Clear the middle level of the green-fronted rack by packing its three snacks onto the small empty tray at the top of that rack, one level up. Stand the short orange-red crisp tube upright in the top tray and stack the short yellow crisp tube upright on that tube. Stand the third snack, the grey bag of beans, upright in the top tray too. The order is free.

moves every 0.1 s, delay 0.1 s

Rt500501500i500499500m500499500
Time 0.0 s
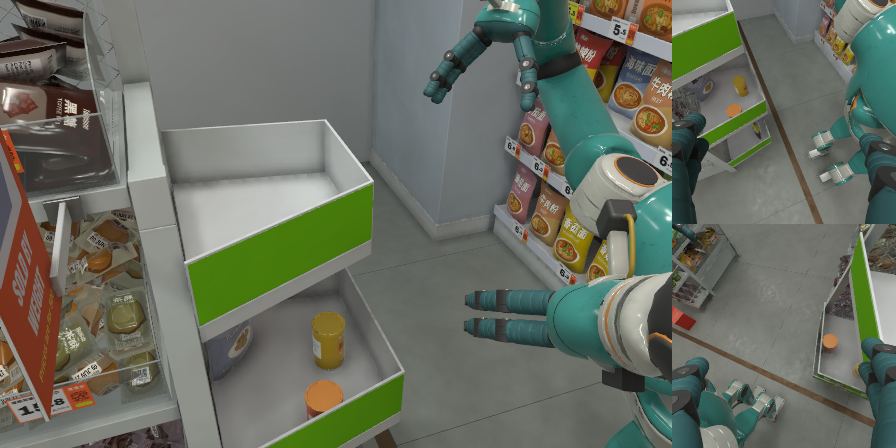C535 R547574432463575445431518570126t500425646i512574647m488574647e598588499 L545587334505568573600503491126t500575645i512426647m488426647e580597252

R495504498502502500500t500509500i500491500m500491500
R488510495505504499500t500512500i500488500m500488500
R479516491509506498500t500511500i500489500m500489500
R472521487511508497500t500508499i500490499m500490499
R467526484512509497500t500507500i500496500m500496500
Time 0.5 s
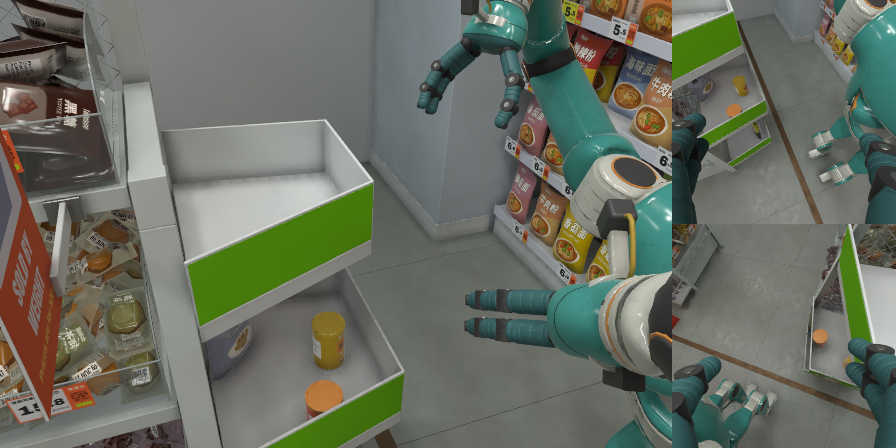C535 R539581428461582458438511578105t500438646i512560647m488560647e591584498 L545587334505568573600503491126t500575645i512426647m488426647e580597252

R463529482513510496500t500506500i500496500m500496500
R461531480513508495500t500498500i500498500m500498500
R461532478512506495500t500506502i500490501m500490501
R462532478510503497500t500501500i500498500m500498500
R464532477508500499500t500508500i500494500m500494500
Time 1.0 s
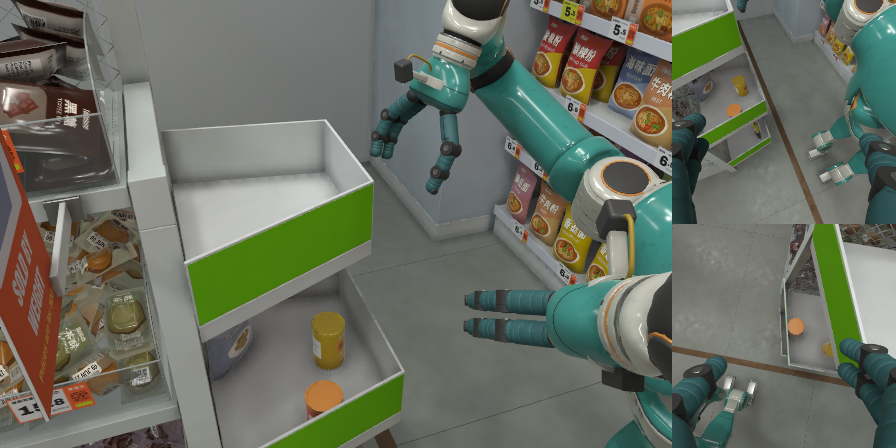C535 R518598418465592483449497586091t500444647i512552647m488552647e558587487 L545587334505568573600503491126t500575645i512426647m488426647e580597252

R467534478507497503500t500516499i500489500m500489500e469513482
R469538479506495506500t500499499i500503499m500503499e482510489
R473541483504494509500e493511498
R476544487503493512500
R479547491502495515500i500504500m500504500
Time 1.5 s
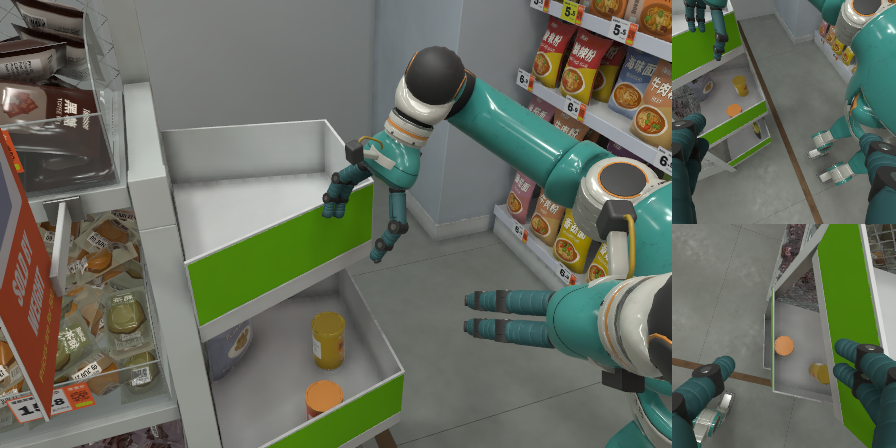C535 R501619408456589489443482580091t500446646i512554646m488554646e548594481 L545587334505568573600503491126t500575645i512426647m488426647e580597252

R481549494501497516500
R484550495500500514500
R487549496500503513500
R489548496499505512500
R491549495498508511500e487530492
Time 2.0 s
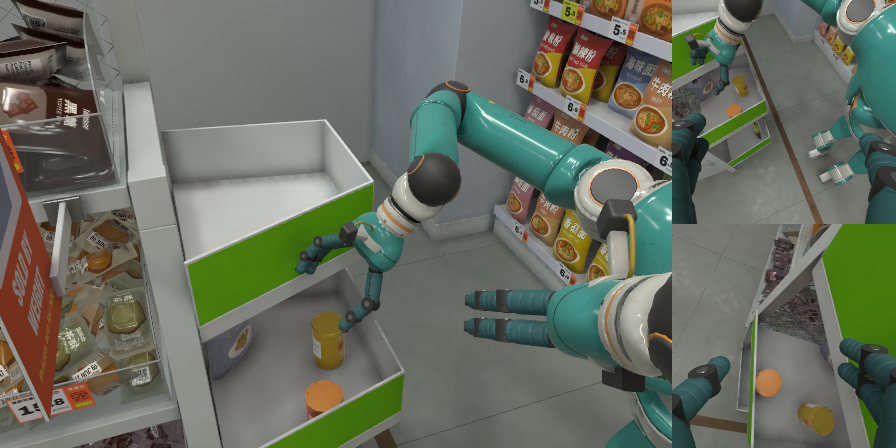C535 R491646406434575492452467581094t500444646i512555647m488555647e547604483 L545587334505568573600503491126t500575645i512426647m488426647e580597252

R493548494498513509500e480537485
R494546494497516506500
R495540494496517504500
R497537495496518502500
R498530496495518500500
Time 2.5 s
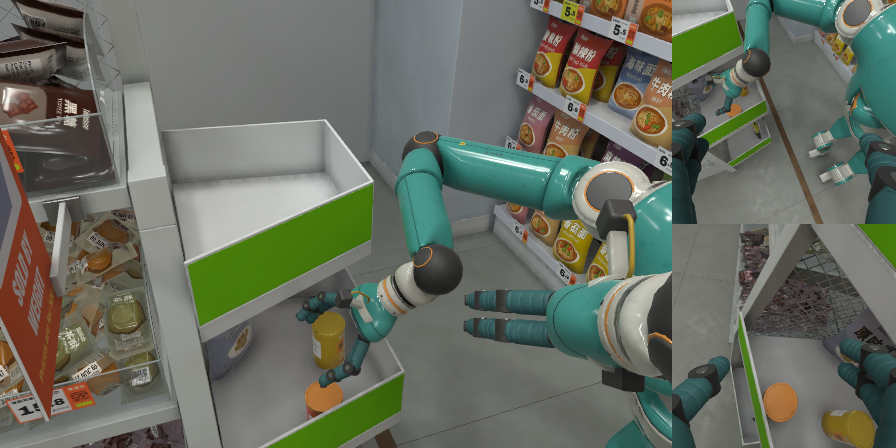C535 R488670403427568509481468593094t500444645i512555647m488555647e537625472 L545587334505568573600503491126t500575645i512426647m488426647e580597252

R499526498495518499500
R500523499495517498500
R501521500494517497500e493511485
R500519501494517497500e491499487
R500518503494517497500e492497489
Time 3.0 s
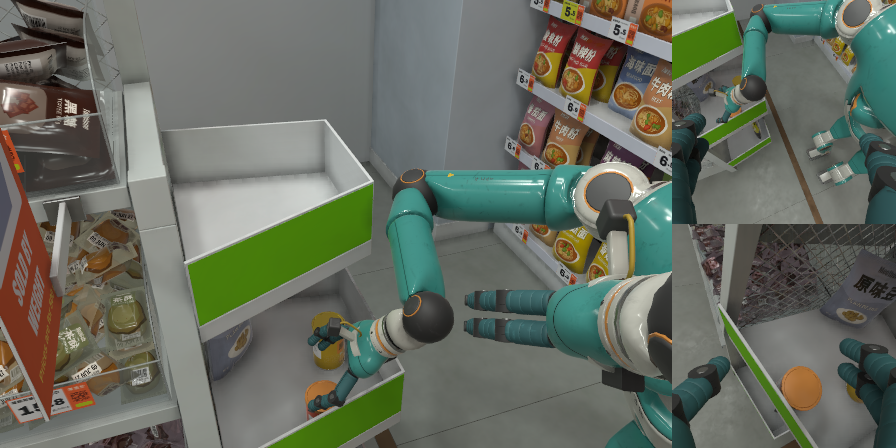C535 R488682403435572524512478597094t500444645i512555647m488555647e533634463 L545587334505568573600503491126t500575645i512426647m488426647e580597252

R500517504493516497500e495498492
R501517505493516496500e496498494
R501515506493516495500e499501497
R501515507492516495500e501505499
R501515509492516495500e503507502
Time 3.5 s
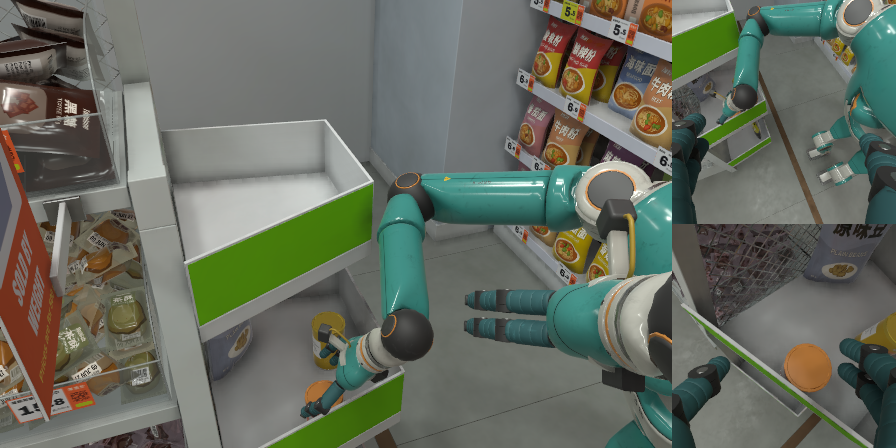C535 R489691406450580532541489591094t500444645i512555647m488555647e531634460 L545587334505568573600503491126t500575645i512426647m488426647e580597252

R501514509492516495500
R501513510492516494500
R501513510491515494500
R501513510492514495500
R501511510493513495500
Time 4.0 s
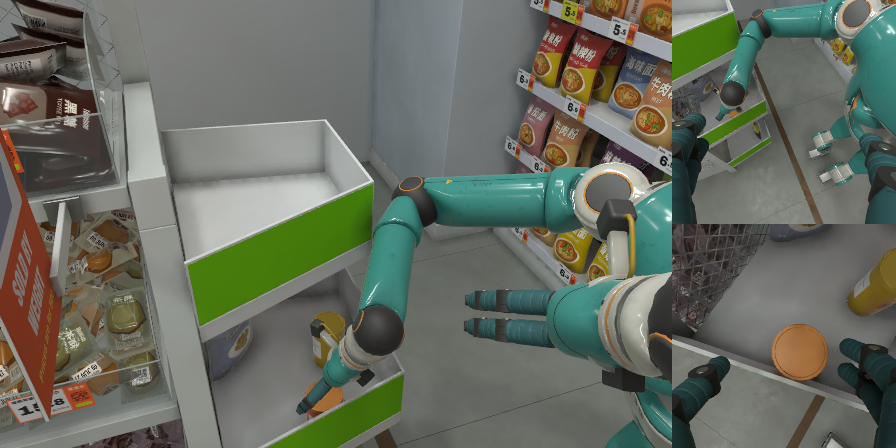C535 R490698411466589531563496577094t500444645i512555647m488555647e533637462 L545587334505568573600503491126t500575645i512426647m488426647e580597252

R501509508493511496500
R501508508494510497500
R501507506495508497500
R501506505496506498500
R500503503497504499500
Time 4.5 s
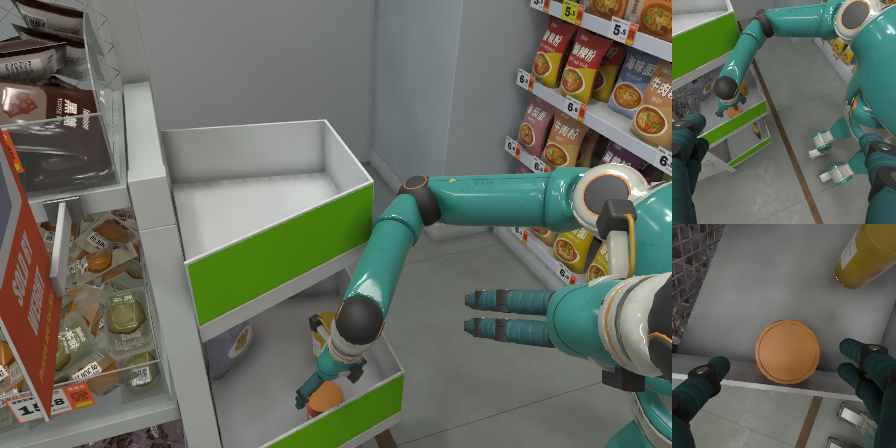C535 R491703415479594526577500564094t500444645i512555647m488555647e536639466 L545587334505568573600503491126t500575645i512426647m488426647e580597252

hold
hold
R500502501
R498509503
R497516506501500499500
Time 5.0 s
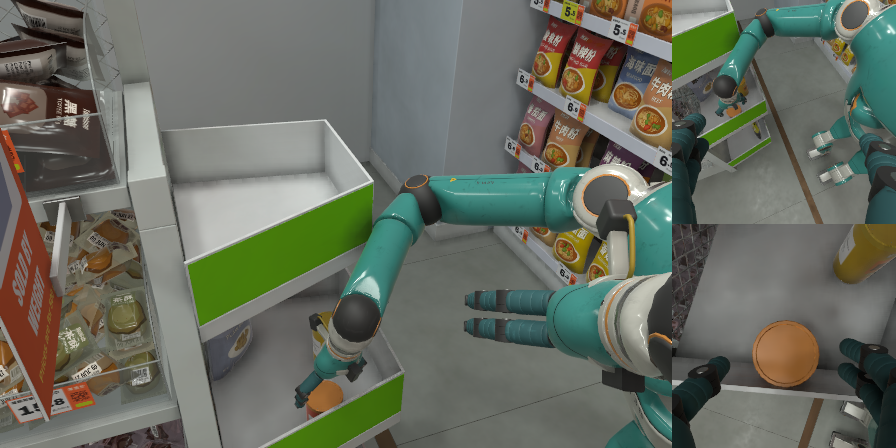C535 R490705416480595525578500562094t500444645i512555647m488555647e537639466 L545587334505568573600503491126t500575645i512426647m488426647e580597252

R497520505
R498521504t500507500i500496500m500496500
R499519502t500514500i500489500m500489500
R500515500i500489500m500489500
R500508500t500508500i500489500m500489500
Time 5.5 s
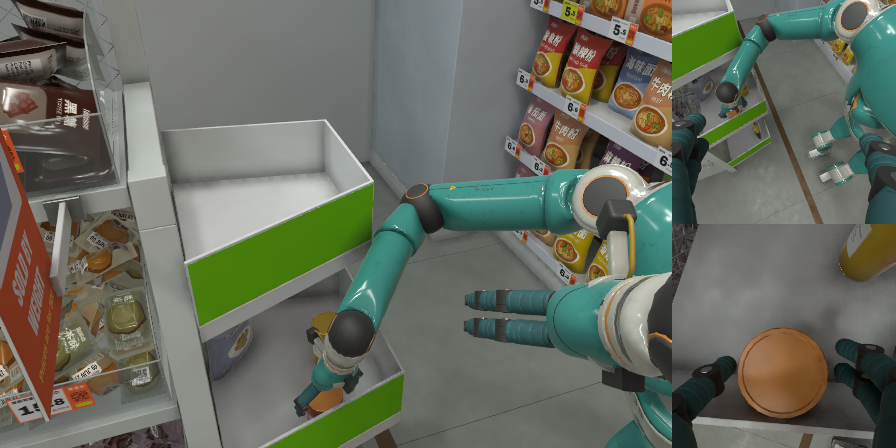C535 R489715418481595526578499562075t500455646i512547647m488547647e538644465 L545587334505568573600503491126t500575645i512426647m488426647e580597252

R500502500i500495500m500495500
Rt500491500i500499500m500499500
Rt500497500i500496500m500496500
R500500500500499500500t500507499i500490499m500490499
Rt500518498i500484498m500484498
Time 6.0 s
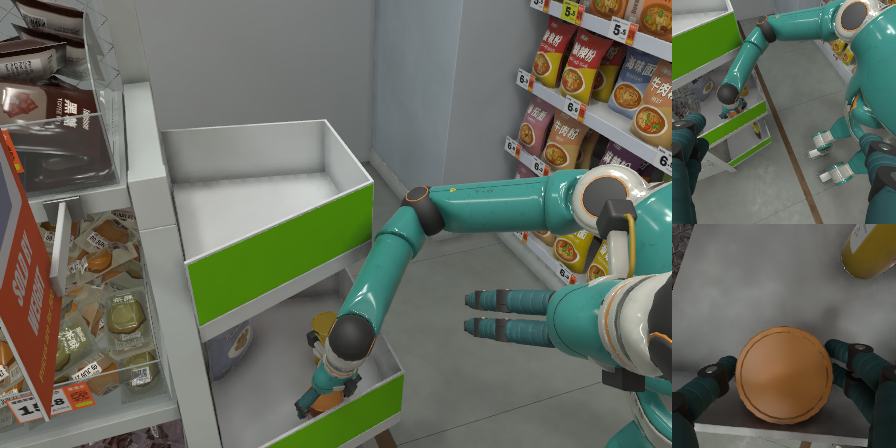C535 R489716418480595526578499563069t500454646i512540647m488540647e538644465 L545587334505568573600503491126t500575645i512426647m488426647e580597252

Rt500519498i500484498m500484498
Rt500519497i500486498m500482497
hold
Rt500519497i500487498
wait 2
R502488503503499503500
R505475506506497506500
R508469507507494508500
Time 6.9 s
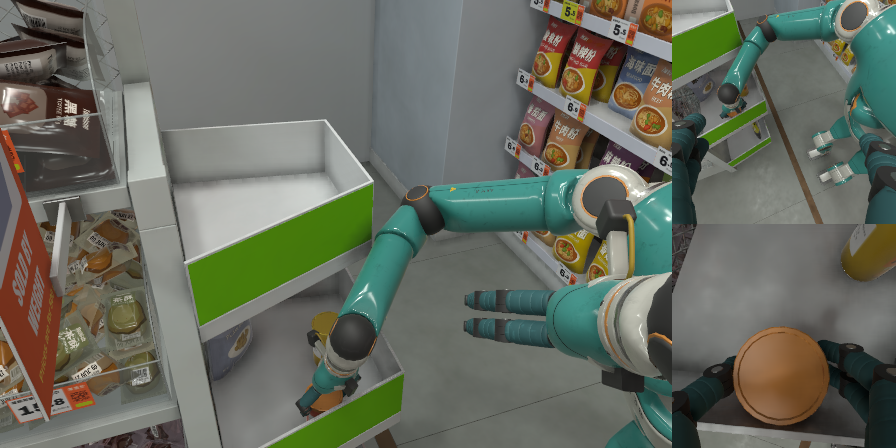C535 R490712419477593528577500564061t500458645i512534646m488537646e538641467 L545587334505568573600503491126t500575645i512426647m488426647e580597252

R510469507508492508500
R509468506507491507500
R507466505506490506500
R504460502503488504500
R503454500501487501500
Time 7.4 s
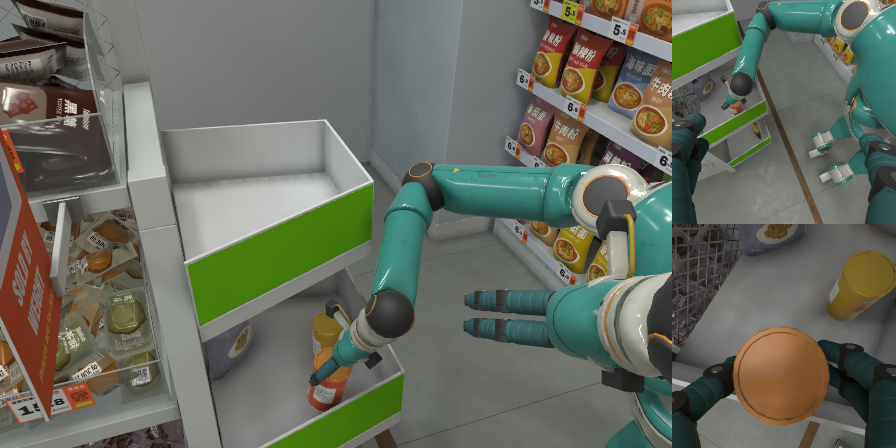C535 R494694422459585534565501576061t500458645i512534646m488537646e539631474 L545587334505568573600503491126t500575645i512426647m488426647e580597252

R502450497500485500500
R502448494500484499500
R502447492500485498500
R501446491499485498500
R501446492499485498500
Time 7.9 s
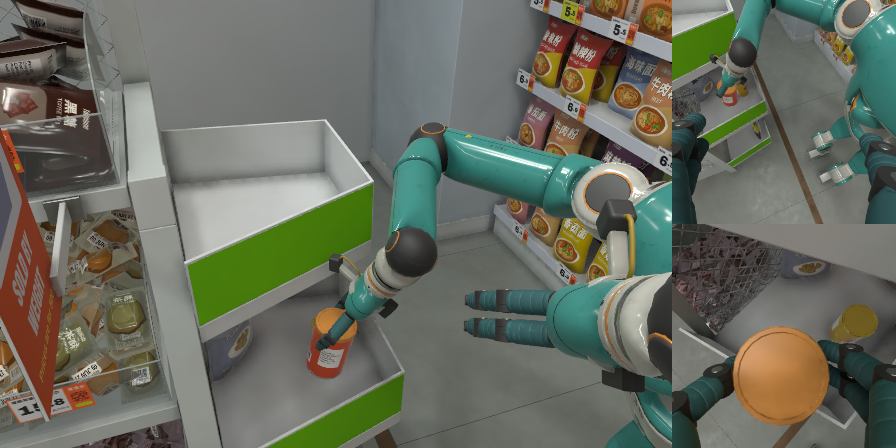C535 R495666419452585521541501591060t500458645i512534646m488537646e542614479 L545587334505568573600503491126t500575645i512426647m488426647e580597252

R501446492500485499500e506470504
R499446492500486500500
R498445493500486500500
R498447495500486500500
R498446495499487502500
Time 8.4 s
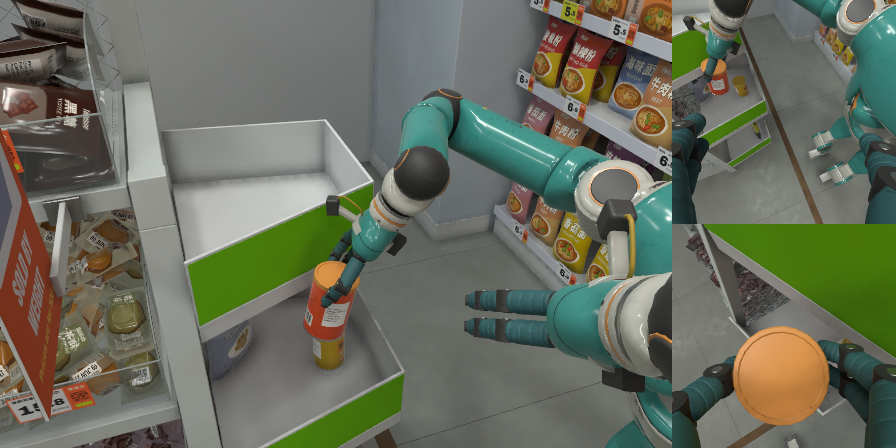C535 R495636414450586506514501599060t500458645i512534646m488537646e545601481 L545587334505568573600503491126t500575645i512426647m488426647e580597252

R497446496499488503500
R496446498499488504500
R494446500499489505500
R491447503499490507500
R488453507499492507500
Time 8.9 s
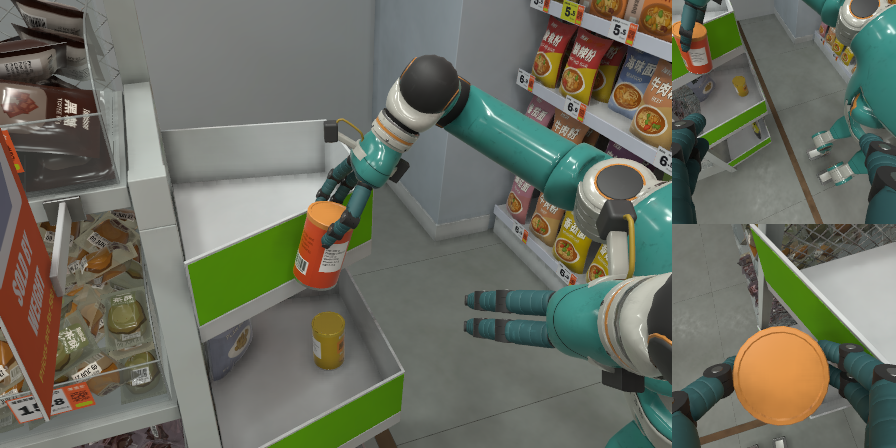C535 R493610413445583493492503600060t500458645i512534646m488537646e545595480 L545587334505568573600503491126t500575645i512426647m488426647e580597252

R484460513499496507500
R478468520500500506500
R474477527501503504500
R471489533501507502500
R469500538502510500500
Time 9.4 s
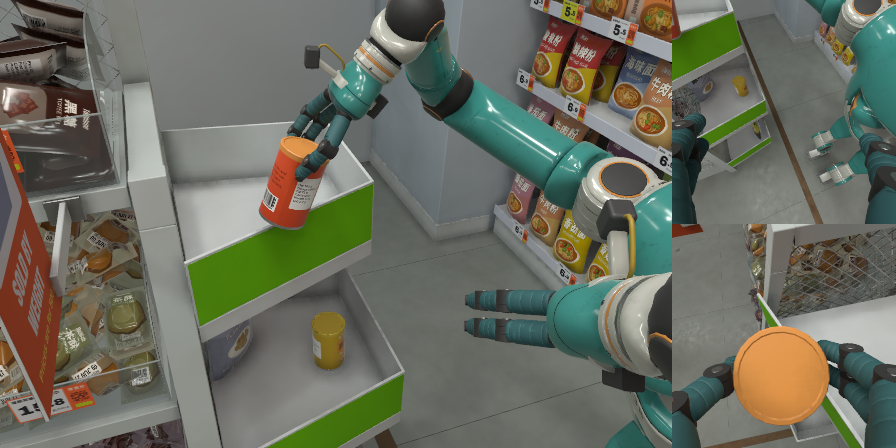C535 R482589423436577490487502599060t500458645i512534646m488537646e546592479 L545587334505568573600503491126t500575645i512426647m488426647e580597252

R470511540502512497500
R473519540502512495500
R476525541501511493500
R478528542501510492500
R479527543500509492500
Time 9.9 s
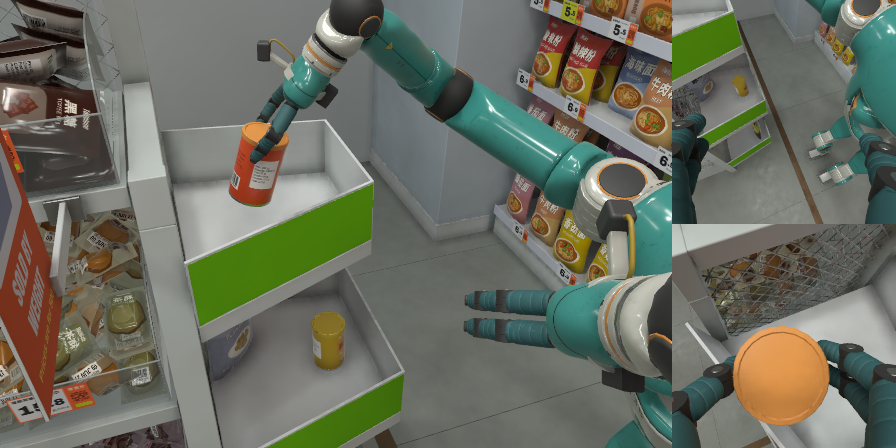C535 R467597445443582504508500600060t500458645i512534646m488537646e546594480 L545587334505568573600503491126t500575645i512426647m488426647e580597252

R480527543499507491500
R481526543499505490500
R481525542499504490500
R483523538499503492500
R486522533499502493500
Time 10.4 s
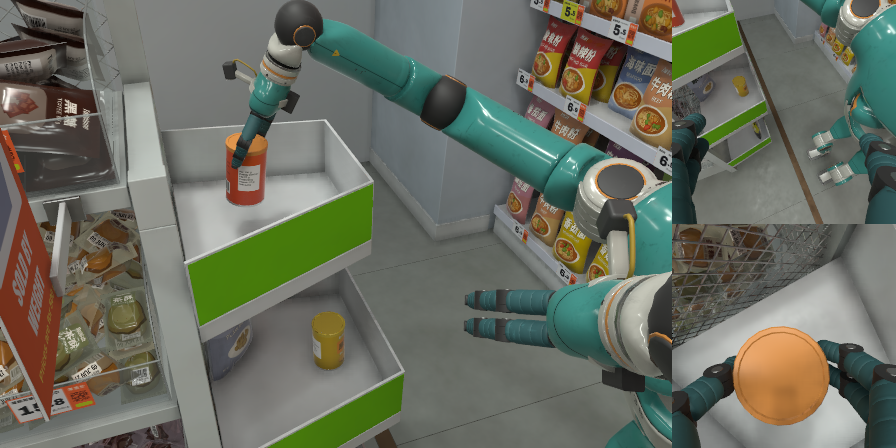C535 R456612469460591507518500598060t500458645i512534646m488537646e542597477 L545587334505568573600503491126t500575645i512426647m488426647e580597252

R490520525500502494500
R493520518500502496500
R495517511500501498500
R497513506
R499507502
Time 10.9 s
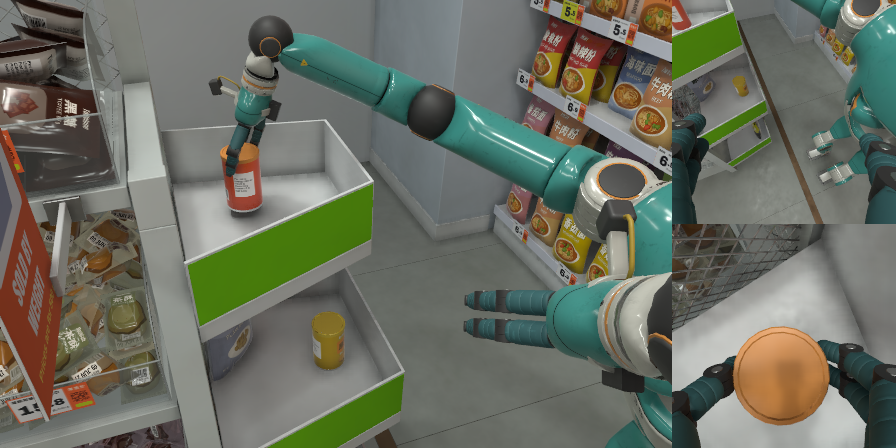C535 R452623480468594506521500598060t500458645i512534646m488537646e538599474 L545587334505568573600503491126t500575645i512426647m488426647e580597252

hold
R500500500
R500500500
hold
R499502500500500499500
R499504500
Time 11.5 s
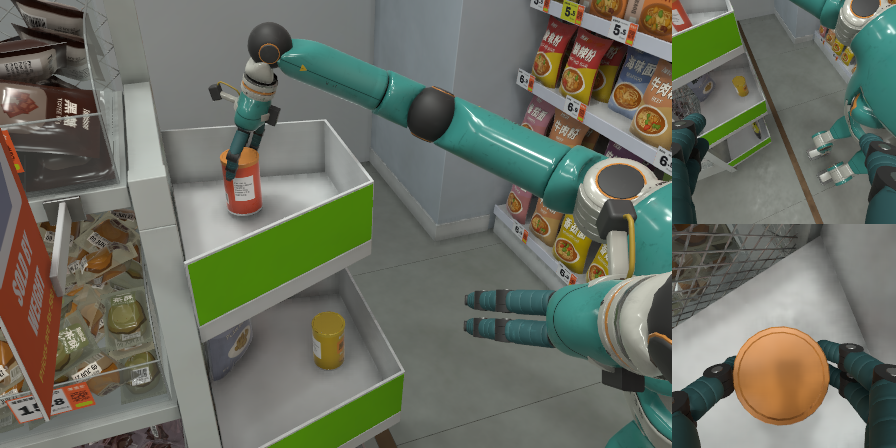C535 R452624480468594507521500598060t500458645i512534646m488537646e538600474 L545587334505568573600503491126t500575645i512426647m488426647e580597252

R499505499
R500504500
R500504500
R500503500
R500500500
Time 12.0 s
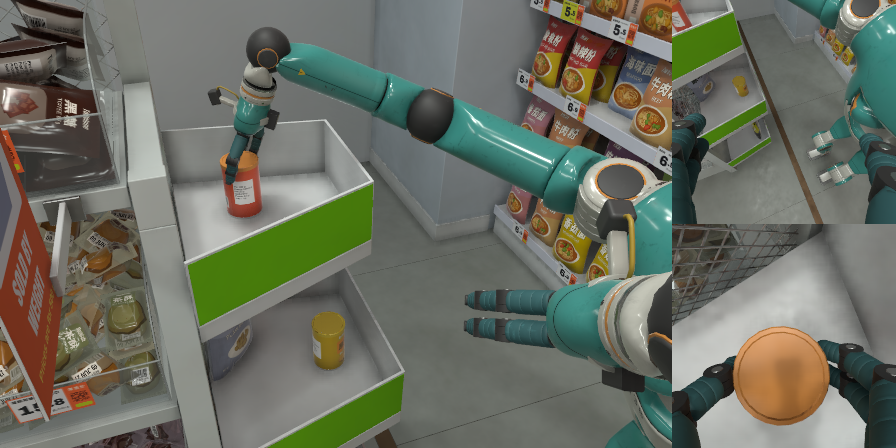C535 R452626480468595507521500598060t500458645i512534646m488537646e539600474 L545587334505568573600503491126t500575645i512426647m488426647e580597252

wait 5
Rt500515498i500490498m500486498
Rt500506500i500496500m500495500
Rt500499500i500501500m500501500
Rt500498500i500502500m500502500
Rt500497500i500503500m500503500
Rt500496500i500504500m500504500
Rt500489500i500516500m500512500
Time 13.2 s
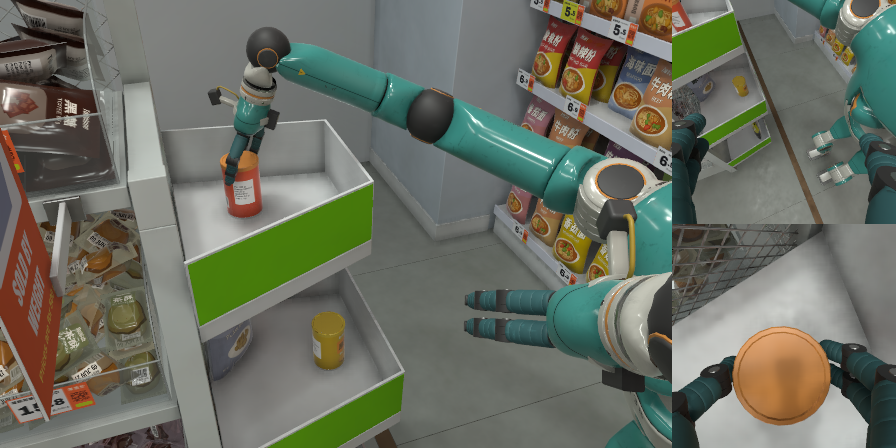C535 R452626480468595507521500598067t500455645i512537646m488540647e538600474 L545587334505568573600503491126t500575645i512426647m488426647e580597252

Rt500491500i500514500
Rt500495500
hold
Rt500501500
hold
R500498499t500498500i500502500m500502500
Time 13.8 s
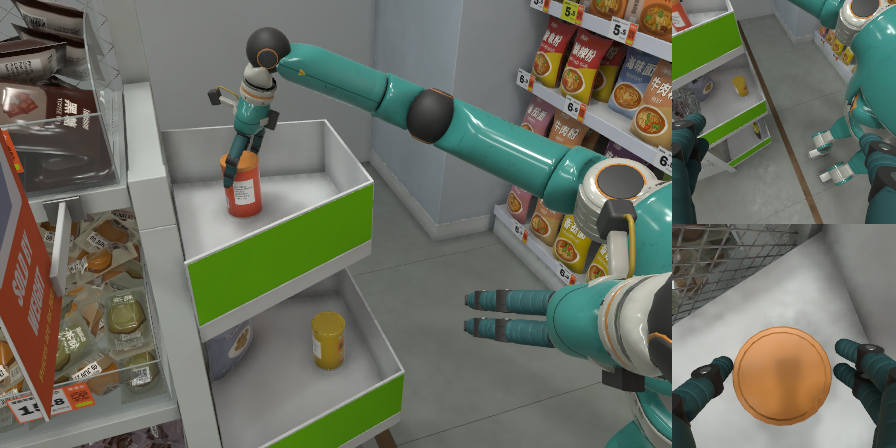C535 R452626480468595507521500598087t500447645i512551647m488551647e538600474 L545587334505568573600503491126t500575645i512426647m488426647e580597252

R504488498500500501500t500494500i500507500m500507500
R510475495500500502500
R515464489500501506500i500505500m500505500
R517460482500502509500
R515463473499501510500
